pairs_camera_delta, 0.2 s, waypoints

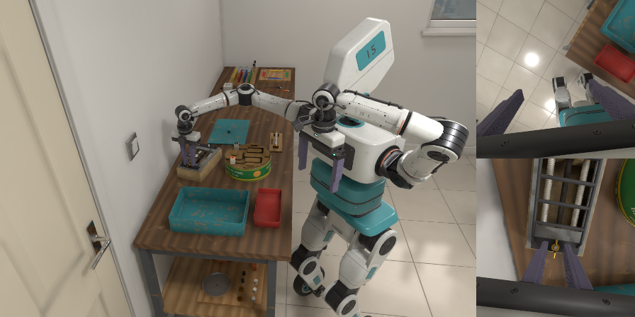R -234 18 1700, 3 84 55, 92 19 -34, 30. L 240 54 1073, 3 84 54, -52 -45 72, 128. Base. Camera 1025, -3 -84 -54

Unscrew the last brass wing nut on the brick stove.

R: position x=+0 y=+0 z=+0 grip=-30 | base forward=+0 left=+0 turn_left=+0.0
